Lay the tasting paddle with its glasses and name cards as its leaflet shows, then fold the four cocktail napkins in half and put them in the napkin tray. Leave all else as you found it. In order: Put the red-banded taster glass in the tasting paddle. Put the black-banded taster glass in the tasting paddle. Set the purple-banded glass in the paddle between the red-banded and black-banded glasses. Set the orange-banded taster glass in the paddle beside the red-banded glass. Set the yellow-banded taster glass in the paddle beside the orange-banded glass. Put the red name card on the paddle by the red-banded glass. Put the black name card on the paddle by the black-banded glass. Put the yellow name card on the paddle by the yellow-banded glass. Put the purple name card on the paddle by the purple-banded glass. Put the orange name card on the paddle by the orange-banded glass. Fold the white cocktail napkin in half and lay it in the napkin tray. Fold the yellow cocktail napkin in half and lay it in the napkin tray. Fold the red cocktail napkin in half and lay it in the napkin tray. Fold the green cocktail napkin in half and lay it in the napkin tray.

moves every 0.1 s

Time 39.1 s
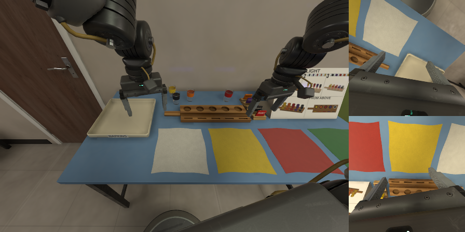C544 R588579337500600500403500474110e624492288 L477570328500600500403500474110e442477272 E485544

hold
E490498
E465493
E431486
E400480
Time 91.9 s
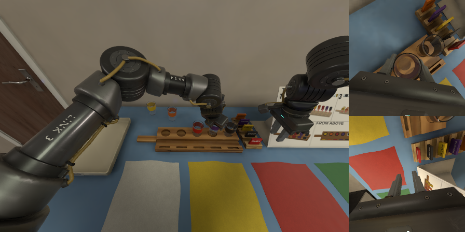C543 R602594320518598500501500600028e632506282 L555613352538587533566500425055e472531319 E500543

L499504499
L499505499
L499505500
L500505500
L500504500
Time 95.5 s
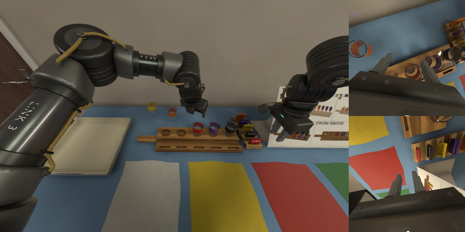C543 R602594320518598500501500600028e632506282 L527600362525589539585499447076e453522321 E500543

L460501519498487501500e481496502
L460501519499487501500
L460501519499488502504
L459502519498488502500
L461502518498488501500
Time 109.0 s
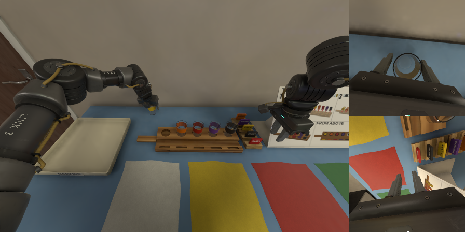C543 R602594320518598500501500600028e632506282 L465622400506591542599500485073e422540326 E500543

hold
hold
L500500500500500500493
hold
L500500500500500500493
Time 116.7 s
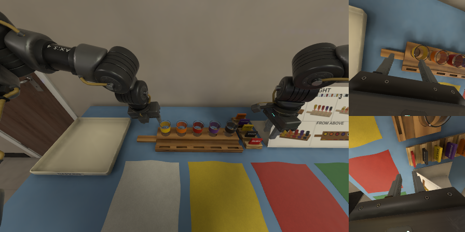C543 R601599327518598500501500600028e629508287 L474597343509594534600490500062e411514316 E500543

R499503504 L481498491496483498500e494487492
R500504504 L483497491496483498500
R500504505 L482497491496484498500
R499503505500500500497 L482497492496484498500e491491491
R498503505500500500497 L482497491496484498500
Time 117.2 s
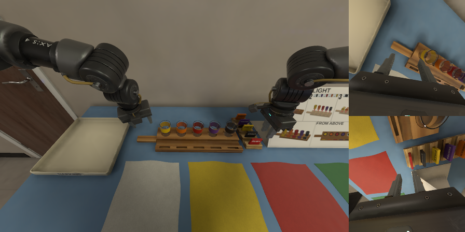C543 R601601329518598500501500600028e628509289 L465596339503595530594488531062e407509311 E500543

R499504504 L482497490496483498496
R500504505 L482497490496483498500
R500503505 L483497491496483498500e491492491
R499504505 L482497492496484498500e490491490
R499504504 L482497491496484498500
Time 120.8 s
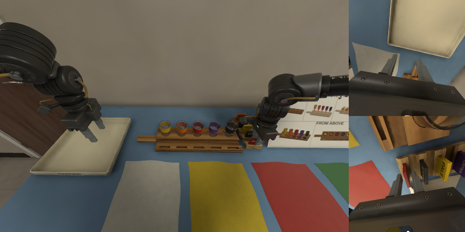C543 R602622334517599500501500600025e628522298 L428590319501600500501500600051e376505288 E500543

hold
hold
R500500500501500500493
hold
hold
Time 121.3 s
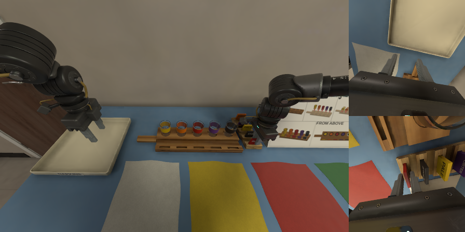C543 R602622333517599500501499600018e628523298 L428590319501600500501500600051e376505288 E500543

R500500500500500500493
hold
R500500500500500500496
hold
R500500500500500500497
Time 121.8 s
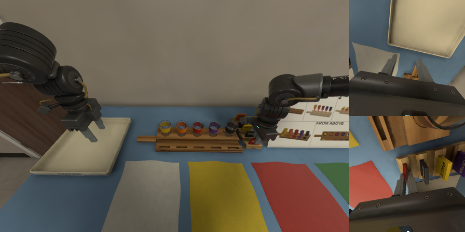C543 R602622334517599500501499600007e628523298 L428590319501600500501500600051e376505288 E500543

hold
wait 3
R500491500
R500481500499500499500
R497472500
R492471499
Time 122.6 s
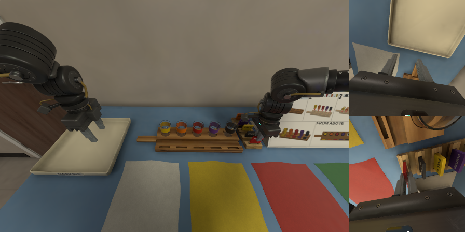C543 R601615334518598500501500600007e628519297 L428590319501600500501500600051e376505288 E500543

R480479498
R470491497
R462498497
R460500497
R460500497
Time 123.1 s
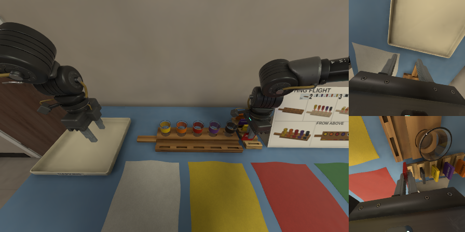C543 R586610332518598500501500600007e618514302 L428590319501600500501500600051e376505288 E500543

R460500497e470494517
R460499496
R460499496
R460500497
R460500497
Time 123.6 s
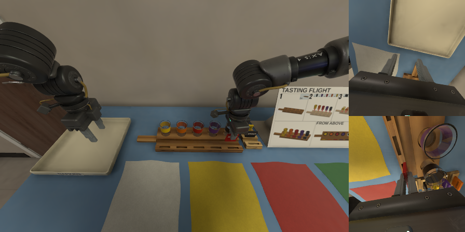C543 R565610331518598500501500600007e602512310 L428590319501600500501500600051e376505288 E500543

R460499497
R461499497
R460500497e464497510
R460500496e463497508
R460500496
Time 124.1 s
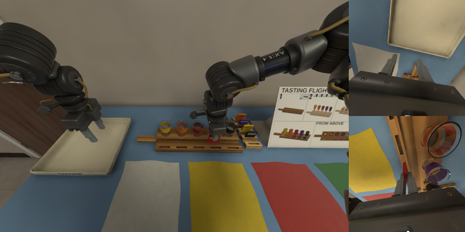C543 R544610329518598499501500600007e584511316 L428590319501600500501500600051e376505288 E500543

R462501497
R472507498
R483513498
R492517499
R498515500
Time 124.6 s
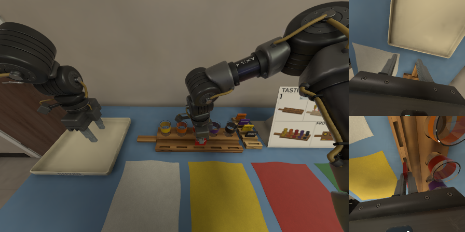C543 R532613328518598499501501600007e572515320 L428590319501600500501500600051e376505288 E500543

R500509500
R501503500
hold
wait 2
R500500500
R499501500
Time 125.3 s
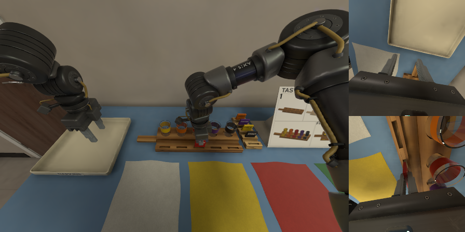C543 R532617328518598499501500600007e572517320 L428590319501600500501500600051e376505288 E500543

R499503500
R500504500
R500505500
R500505500
R500505500
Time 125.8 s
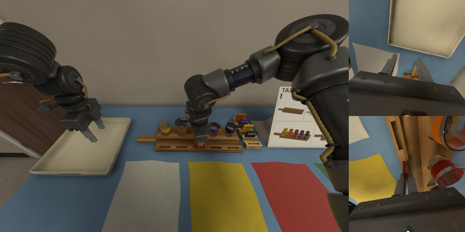C543 R532619328518598499501500600007e571518321 L428590319501600500501500600051e376505288 E500543

R500504500
R500504500
R500504500
R500505500
R500505500
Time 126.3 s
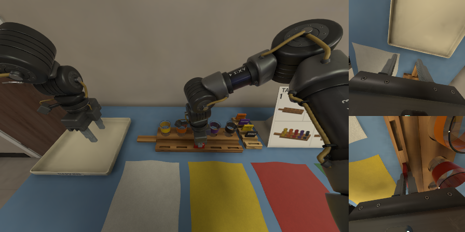C543 R532621328518598499501500600007e571520322 L428590319501600500501500600051e376505288 E500543

R500505500
R500504500
R500500500
hold
hold
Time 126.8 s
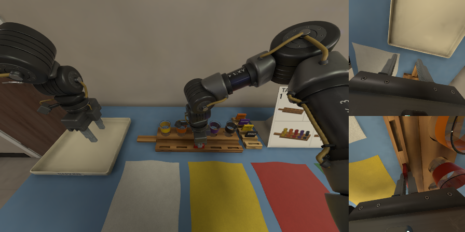C543 R532622328518598499501500600007e571521322 L428590319501600500501500600051e376505288 E500543

hold
hold
hold
R500500500500500500517
hold
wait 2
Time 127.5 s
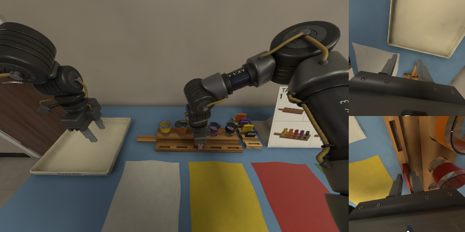C543 R531622328518598499501500600024e571521322 L428590319501600500501500600051e376505288 E500543

hold
hold
R500490499
R499479499
R499468500501499500500
R501462500
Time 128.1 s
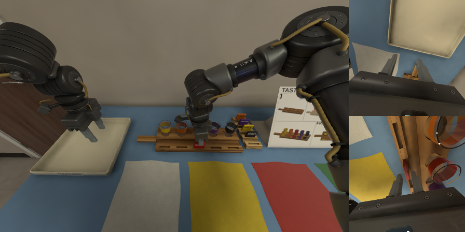C543 R531612328517598500500500600024e572515320 L428590319501600500501500600051e376505288 E500543

R509466502500500500500
R519477505
R531489508
R540496510
R543500511e536498491
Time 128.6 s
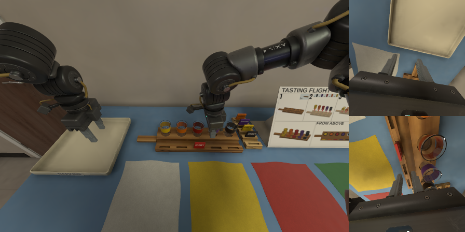C543 R545604331517599500500500600024e584509315 L428590319501600500501500600051e376505288 E500543

R543500510
R543499510
R543500510
R542500510
R543500510
